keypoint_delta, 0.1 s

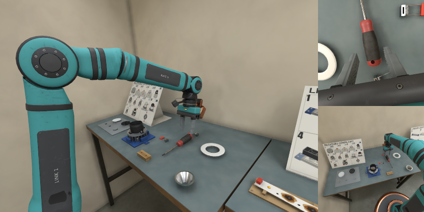R 102 337 685, -18 97 -16, -66 0 76, 48. Camera 399, -3 28 96, 99 11 0

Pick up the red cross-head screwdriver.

R500511500499500499500500500
